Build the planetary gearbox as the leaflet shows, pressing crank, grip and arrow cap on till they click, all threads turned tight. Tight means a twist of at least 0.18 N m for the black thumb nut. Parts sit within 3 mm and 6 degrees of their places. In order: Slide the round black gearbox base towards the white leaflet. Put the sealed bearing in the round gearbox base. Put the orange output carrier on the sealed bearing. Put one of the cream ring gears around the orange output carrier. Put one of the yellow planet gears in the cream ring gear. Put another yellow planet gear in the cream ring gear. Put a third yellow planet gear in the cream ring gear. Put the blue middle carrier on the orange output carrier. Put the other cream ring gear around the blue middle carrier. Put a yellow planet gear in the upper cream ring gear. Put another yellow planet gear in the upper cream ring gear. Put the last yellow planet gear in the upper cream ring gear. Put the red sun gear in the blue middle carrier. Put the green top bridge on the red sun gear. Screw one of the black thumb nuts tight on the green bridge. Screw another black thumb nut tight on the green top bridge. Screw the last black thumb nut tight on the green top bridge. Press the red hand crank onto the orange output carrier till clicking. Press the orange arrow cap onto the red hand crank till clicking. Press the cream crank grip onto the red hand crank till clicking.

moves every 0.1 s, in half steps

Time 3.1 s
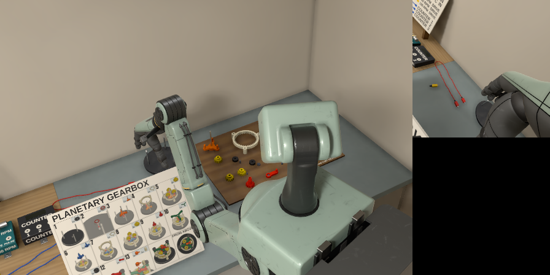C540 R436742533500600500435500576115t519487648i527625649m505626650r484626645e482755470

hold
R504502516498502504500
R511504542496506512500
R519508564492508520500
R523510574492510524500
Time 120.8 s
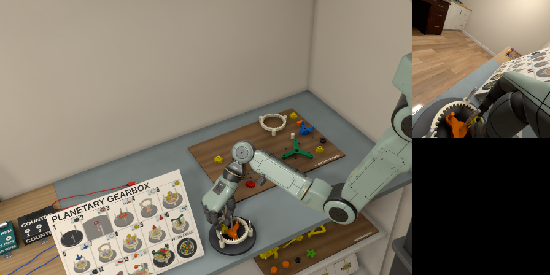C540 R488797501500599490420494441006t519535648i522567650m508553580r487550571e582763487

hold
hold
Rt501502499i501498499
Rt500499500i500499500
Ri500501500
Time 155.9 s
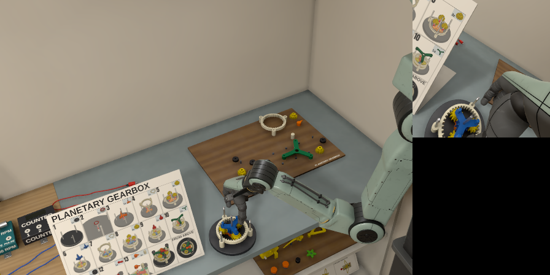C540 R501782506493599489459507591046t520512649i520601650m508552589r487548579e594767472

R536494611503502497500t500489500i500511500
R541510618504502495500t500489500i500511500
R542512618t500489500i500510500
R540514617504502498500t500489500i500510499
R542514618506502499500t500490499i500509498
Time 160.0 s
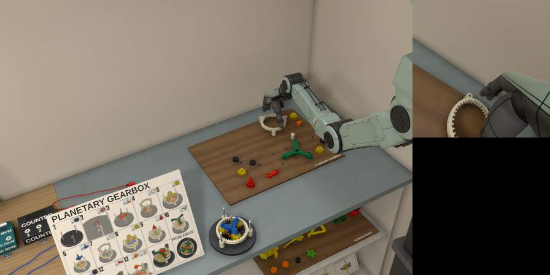C540 R548797645500600500465500594115t520487648i530622650m508625650r487548579e590739537

R498510499
R498524499
R500530497500498500500
R500526500
R500516500
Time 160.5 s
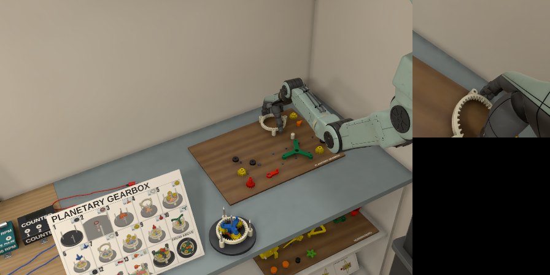C540 R548803645500600500464501593115t520487648i531625649m508626650r487548579e590739537

R500506500
hold
Rt500501500i500499500m500498500
Rt500504501i500496500m500495500
Rt500506501i500496500m500494500
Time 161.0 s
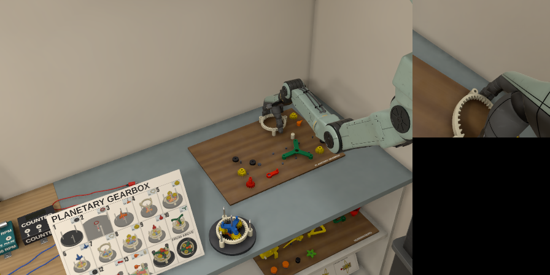C540 R548804645500600500464500593112t520490648i530618651m508622650r487548579e590739537

Rt500508501i500499499m500494500
Rt500502500i500506498m500494500
Rm500494500
Rm500494500
Rt500503501m500499501
Rt500510502i500502499m500498500
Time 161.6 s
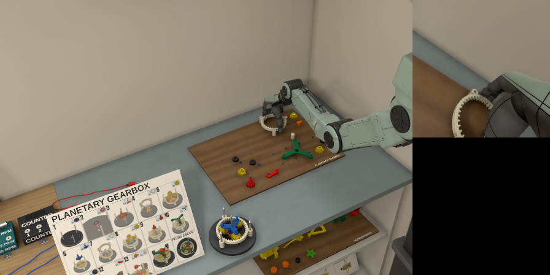C540 R548804645500600500464500593107t520491648i530619651m508615650r487548579e590739537

Rt500515502i500499500m500495500r500500497
Rt500518503i500497501m500492500r500500496
Rt500516502
Rm500491500r500500497
Rr500500497
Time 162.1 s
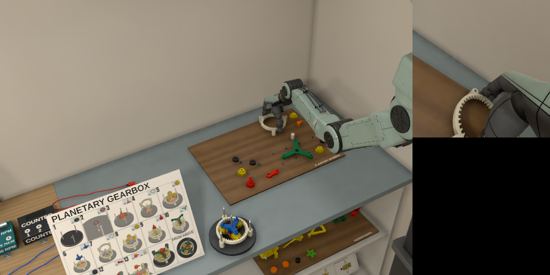C540 R548804645500600500464500593103t520495649i530619651m508616650r487548575e590739537

Rt499514502i500496501r500500497
Rr500501497
Rr500501497
hold
R500498500r500501497
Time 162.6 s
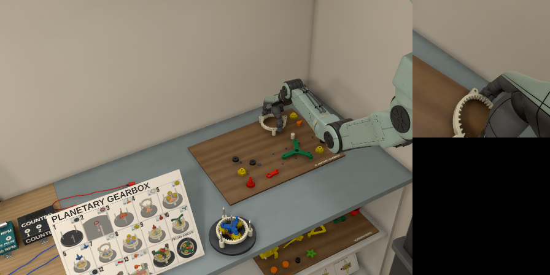C540 R548804645500600500464500593103t520495649i530618651m508616650r487549570e590739537

hold
R501498498
Rt500514502r500502499
hold
R500488500
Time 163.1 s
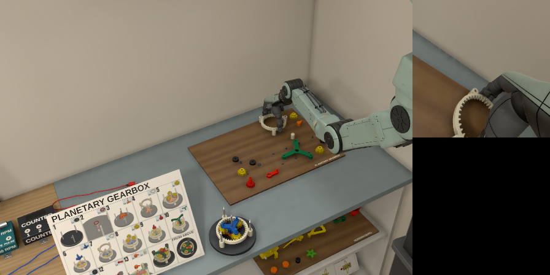C540 R548803645500600500464500593103t520495649i530618651m508616650r487552567e590739537

R500458500
R500428497
R496402486
R488402464500494500500
R473430432500480500500
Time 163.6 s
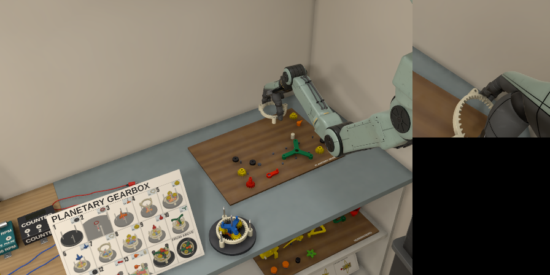C540 R547783641500600501463499593103t520495649i530618651m508616650r487552567e590742534

R462464403498466499500
R459486391498462499500
R459496385497464500500
R459498385497466500500
R459496385498464499500
